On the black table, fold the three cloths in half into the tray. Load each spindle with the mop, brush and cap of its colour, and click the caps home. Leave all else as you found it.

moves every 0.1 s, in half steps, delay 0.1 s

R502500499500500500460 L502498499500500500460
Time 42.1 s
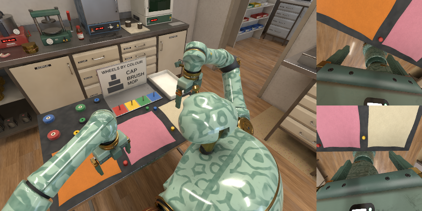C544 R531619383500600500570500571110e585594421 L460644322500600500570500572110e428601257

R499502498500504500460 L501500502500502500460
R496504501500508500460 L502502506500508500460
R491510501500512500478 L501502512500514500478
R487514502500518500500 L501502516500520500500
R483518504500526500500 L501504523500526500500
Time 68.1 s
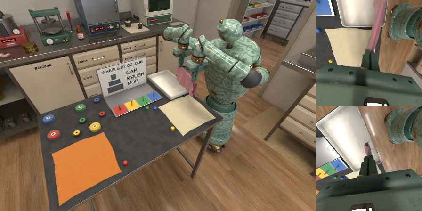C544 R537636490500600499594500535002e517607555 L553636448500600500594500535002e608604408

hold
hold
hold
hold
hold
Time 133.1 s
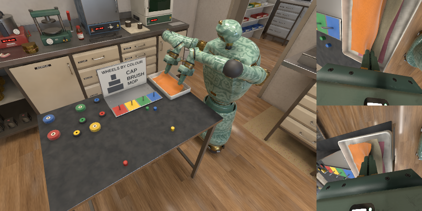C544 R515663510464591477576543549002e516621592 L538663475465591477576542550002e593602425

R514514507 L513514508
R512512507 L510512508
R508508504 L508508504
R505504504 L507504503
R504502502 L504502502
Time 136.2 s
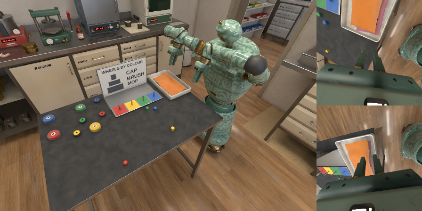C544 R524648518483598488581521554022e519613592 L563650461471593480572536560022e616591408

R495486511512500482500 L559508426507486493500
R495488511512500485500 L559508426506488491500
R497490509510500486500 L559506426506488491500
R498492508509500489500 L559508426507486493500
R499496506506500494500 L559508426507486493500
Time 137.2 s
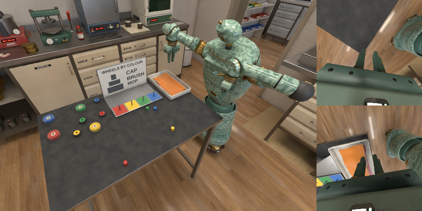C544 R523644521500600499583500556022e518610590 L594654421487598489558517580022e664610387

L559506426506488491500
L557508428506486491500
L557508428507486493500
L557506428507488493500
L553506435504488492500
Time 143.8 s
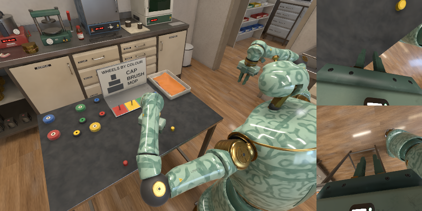C544 R631644456500600500554500416022e700610460 L493657360500600500591500458022e498628292

B499512492
B498519488
B498526484
B498532480
B497537477
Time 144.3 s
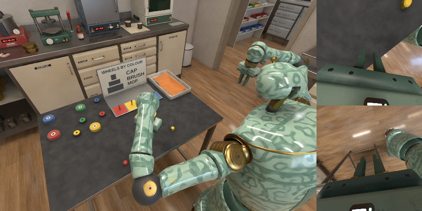C544 R629644451499600500550500413022e698610449 L487657361500600500589500454022e487628293

B497541474
B497546471
B497550469
B497554467
B497557465
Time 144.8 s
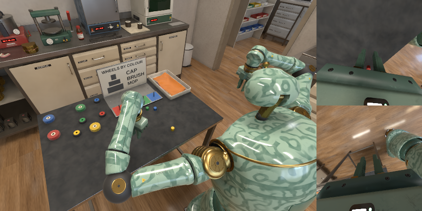C544 R622644436499600500540500408022e690610426 L471657362500600500583500444022e462628295

B496559463
B496559462
B497560462
B497561462
B497561462
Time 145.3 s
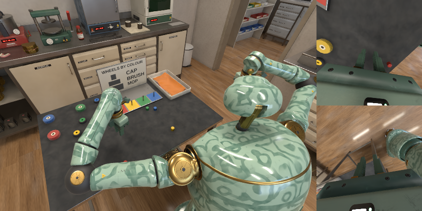C544 R610644419499600500527500404022e676610399 L450657368500600500574500433022e431628302

B496559463
B496557464
B497554466
B497551468
B497547471
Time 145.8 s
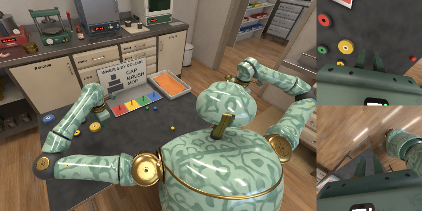C544 R596644404500600500513501401022e659610376 L431657375500600500564500423022e404628313

B497543473
B497538476
B498533479
B498527483
B498521487
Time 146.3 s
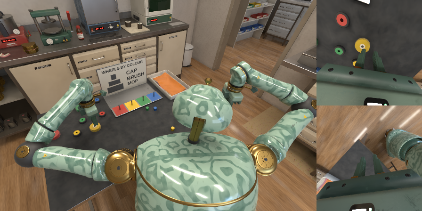C544 R586644395500600500504500400022e647610362 L418657382500600500557500418022e387628322

B499515491
B500508495
hold
hold
hold
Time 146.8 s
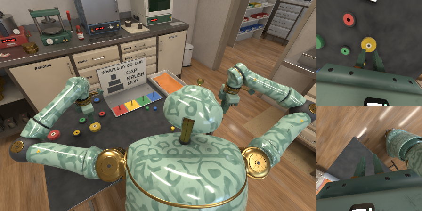C544 R583644393500600500501500400022e644610359 L415657384500600500555500416022e383628324

hold
L500506500500500500540
L501512502500500500540
L501518502500500500533
L501524502
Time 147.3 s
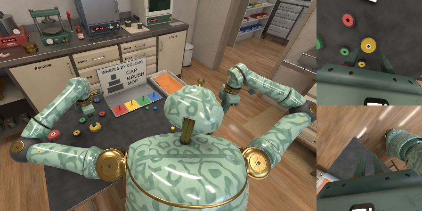C544 R583644393500600500501500400022e644610359 L416659385500600500555500416074e383629324

L501530502
L501536502
L501534502
L502530499
L502524499
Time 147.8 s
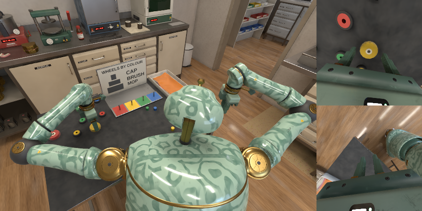C544 R583644393500600500501500400022e644610359 L416668385500600500555500416076e383631323

L500520500
L499514498
L499510498
hold
hold
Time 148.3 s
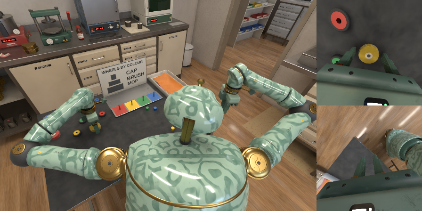C544 R583644393500600500501500400022e644610359 L416673385500600500555500416076e383632322

hold
L502500499500500500495
hold
L499498498500500500495
L499498498
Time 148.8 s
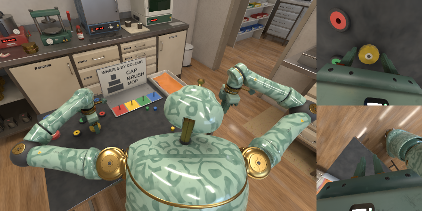C544 R583644393500600500501500400022e644610359 L416673385500600500555500416066e383632322

L502498499500500500495
hold
L500500500500500500495
hold
L499500498500500500495
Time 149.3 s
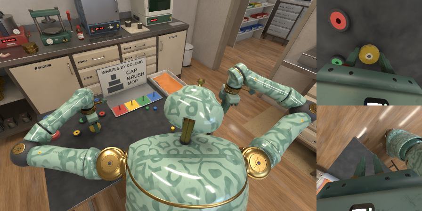C544 R583644393500600500501500400022e644610359 L416673385500600500555500416056e383632322

hold
hold
L499500498500500500505
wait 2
L500486500
L500470500
L505454504
L512446514
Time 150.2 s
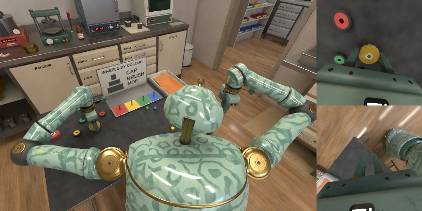C544 R583644393500600500501500400022e644610359 L416667386500600500555500416055e383630324

L529450536
L545458556
L553470568501500502500e526450574
L557478570
L560484571
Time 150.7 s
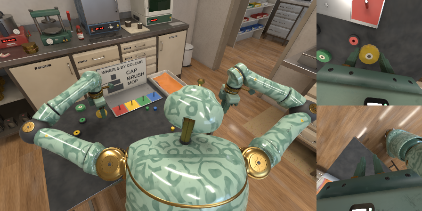C544 R583644393500600500501500400022e644610359 L428657401499600499555500416055e389618342

L561488570
L566492566
L571496563
L575500561
L572500557
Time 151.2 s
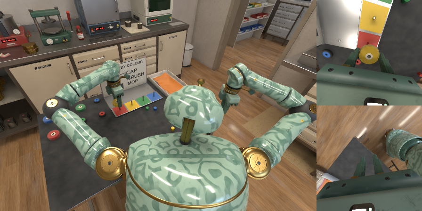C544 R583644393500600500501500400022e644610359 L447655419500600499555499416055e403611363

L562500550
L551500540
L533504528
L521508517
L511508509
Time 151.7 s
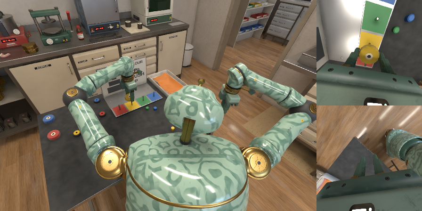C544 R583644393500600500501500400022e644610359 L460656429500600500555500416055e414610373

L504506502
hold
L499500498
L499500498
hold
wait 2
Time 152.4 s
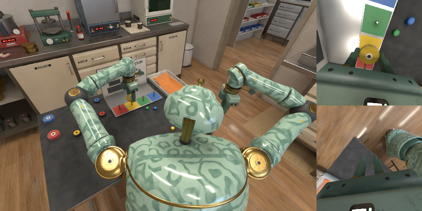C544 R583644393500600500501500400022e644610359 L460657430500600500555500416055e415611374

L500500500
L502502499
L503506498
L502508499
L500506500
L499504498
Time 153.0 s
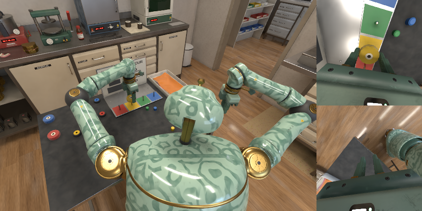C544 R583644393500600500501500400022e644610359 L461659430500600500555500416055e415612374

L499506498
L499508498
L502508499
L502508499
L499508498
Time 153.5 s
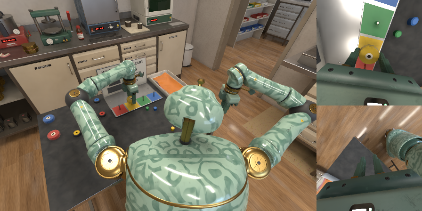C544 R583644393500600500501500400022e644610359 L461662430500600500555500416055e414613374

L499510498
L502510499
L502508499
L499508498
L499508498
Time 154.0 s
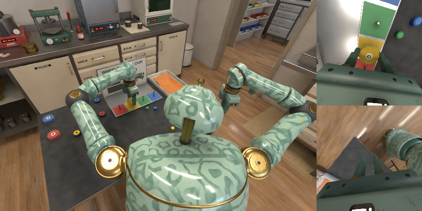C544 R583644393500600500501500400022e644610359 L461664430500600500555500416055e414615375

L500508500
L502508499
L501510497
L499510498
L500508500
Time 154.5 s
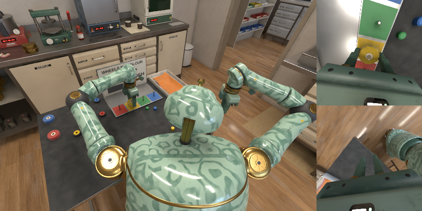C544 R583644393500600500501500400022e644610359 L461667430500600500555500416055e413616375

L500508500
L499508498
L499510498
L502506499
L502502499
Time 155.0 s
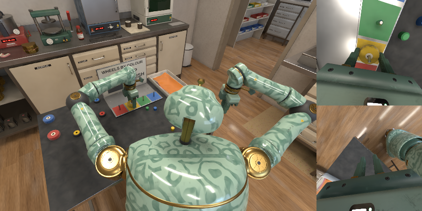C544 R583644393500600500501500400022e644610359 L461670430500600500555500416055e413618375

hold
hold
L499500498501498502510
hold
L500498500500500500500
hold
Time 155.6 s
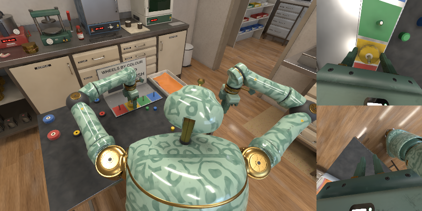C544 R583644393500600500501500400022e644610359 L461670430499600500555500417065e413618375

L502492499
L501480497
L498464497
L493450493
L477454480
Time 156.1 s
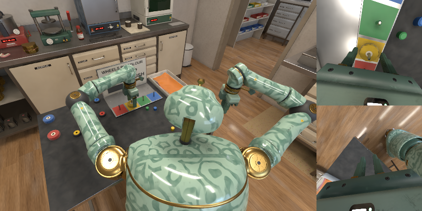C544 R583644393500600500501500400022e644610359 L460664429500600500555500417065e413614374

L453472459
L437488446
L431498440
L431502440
L431502440
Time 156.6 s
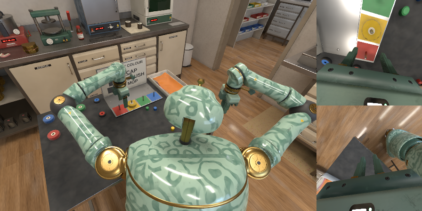C544 R583644393500600500501500400022e644610359 L446659417500600501555501417065e399615359

L431502440
L430502439
L430502439
L431502440
L431502440
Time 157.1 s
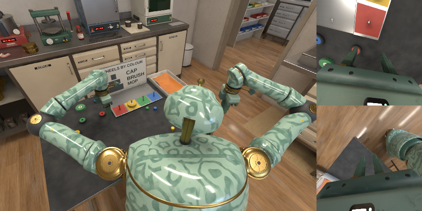C544 R583644393500600500501500400022e644610359 L427660401500600501555501417065e387621339

L431502440
L431504440
L431502440
L433502444
L442502450
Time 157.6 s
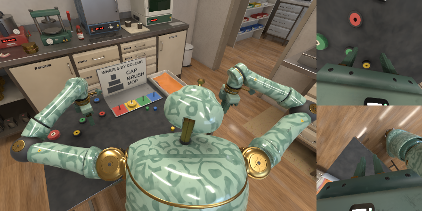C544 R583644393500600500501500400022e644610359 L408661385500600501555501417065e383632319

L449502457
L457500464
L468496474
L480492482500500500500
L488492489
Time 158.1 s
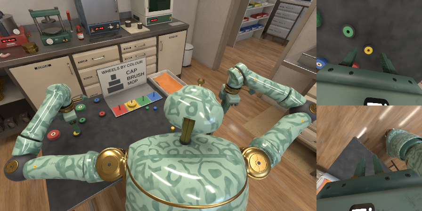C544 R583644393500600500501500400022e644610359 L396660375500600501555501417065e383636310

hold
hold
hold
hold
L502498499500500500495
hold
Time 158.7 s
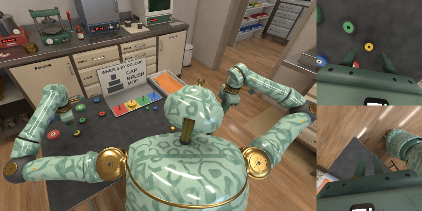C544 R583644393500600500501500400022e644610359 L395660375500600501555501417065e383636310

L499498498500500500495
L499500498
L500500500500500500495
hold
L502498499500500500495
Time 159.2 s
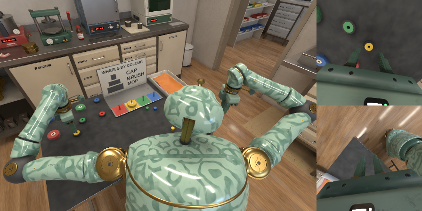C544 R583644393500600500501500400022e644610359 L395660375500600500555501417051e383636310

hold
L499498498500500500495
L499500498
L500500500500500500495
hold
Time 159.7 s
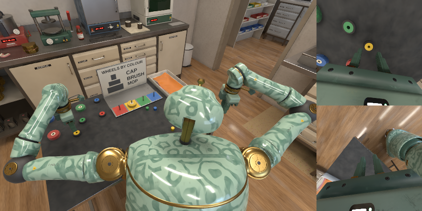C544 R583644393500600500501500400022e644610359 L395660375500600500555500417036e383636310

L502498499500500500495
L501498497
L499500498500500500495
hold
L500498500500500500495
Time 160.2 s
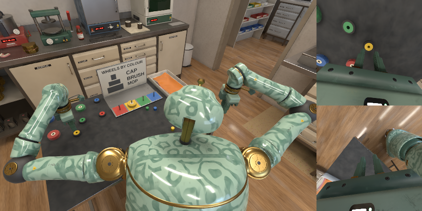C544 R583644393500600500501500400022e644610359 L395660375500600500555500417026e383636310

L502498499
L502498499500500500495
hold
L499500498500500500495
hold
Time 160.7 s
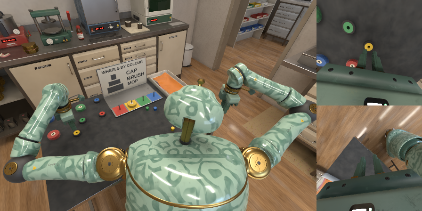C544 R583644393500600500501500400022e644610359 L395659375500600500555500416011e383636310

L500500500500500500497
hold
L501498497501500502497
L501498497
hold
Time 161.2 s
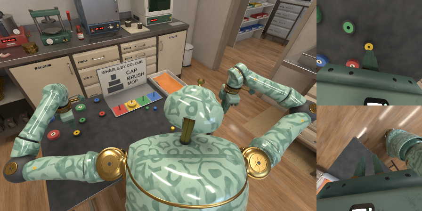C544 R583644393500600500501500400022e644610359 L395660374499600500555501417000e383636310

hold
L508500509
L520502518
L529500529
L538496539
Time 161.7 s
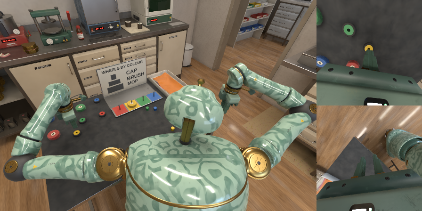C544 R583644393500600500501500400022e644610359 L398660377499600500555501417000e383634314

L551492550
L558490557501500497500
L560490561
L563490561
L563490561
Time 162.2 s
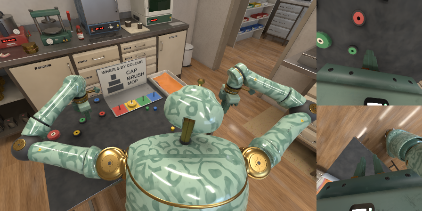C544 R583644393500600500501500400022e644610359 L413658393500600500555500417000e385625332

L564488563
L563486561
L564484558
L566480555e540478570
L568474551e542478566
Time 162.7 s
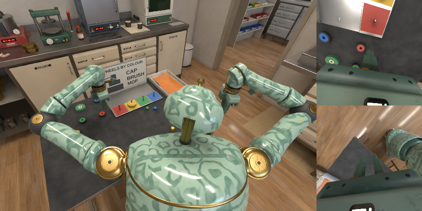C544 R583644393500600500501500400022e644610359 L431655409500600500555500416000e394618352

L568470548e547474562
L569468545e551472557
L569466545
L568468543
L559474537
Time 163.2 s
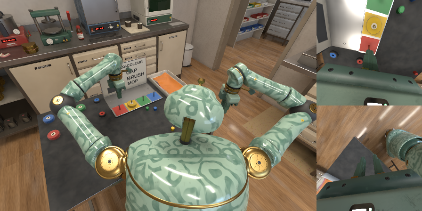C544 R583644393500600500501500400022e644610359 L450646423500600500555500416000e409610369

L547480531
L533488521
L521496513
L511504505
L503506501
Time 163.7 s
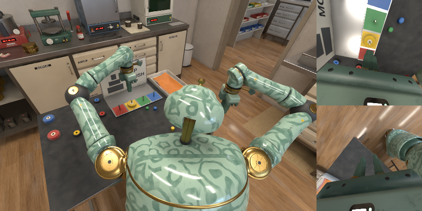C544 R583644393500600500501500400022e644610359 L460643429500600500555500416000e417608374

hold
hold
hold
L489502491500500500540
L478506481500500500540
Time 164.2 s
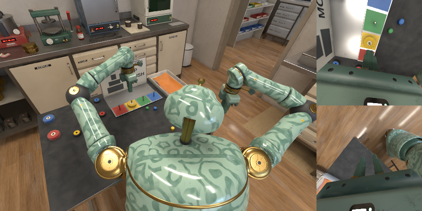C544 R583644393500600500501500400022e644610359 L459644429500600500555500416012e416608374

L467508472500500500540
L457510461499500498520
L446512452
L436516444500500500500
L431516440
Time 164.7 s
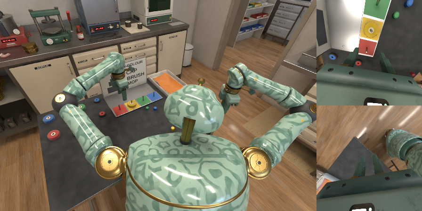C544 R583644393500600500501500400022e644610359 L446648418501600500555500416059e402612362

L431516440
L431518440
L431518440
L431518440
L431518440
